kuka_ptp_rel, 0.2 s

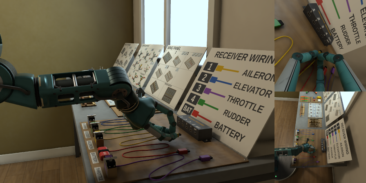R joints 6 1 91 36 -62 38, 562 2 36, 81 -14 -56, 13 -90 41, 3, tips 0 -15 152, 0 0 145, -12 7 152. Torso joints 711. Camera 176 -621 301, 40 90 -20, 91 -41 -1

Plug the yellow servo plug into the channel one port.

PTP_REL {A1 0.03, A2 0.00, A3 1.40, A4 -0.40, A5 -1.19, A6 0.91}
GRIP(0.0)
SET_thumb({thumb_x 0.0, thumb_y 0.9, thumb_z -0.8})
SET_index({index_x -1.9, index_y -1.0, index_z -1.9})
SET_middle({middle_x 2.0, middle_y -1.0, middle_z -2.0})
